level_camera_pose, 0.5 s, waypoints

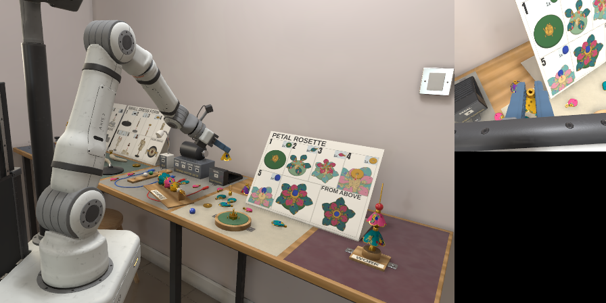R 7 269 1174, 78 55 31, 36 1 -93, 12. Base. Camera 475, 1 23 97, 100 -5 0
R502567544578555531536501407012 B500500500

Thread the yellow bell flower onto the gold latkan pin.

R524562521582555516519501402008
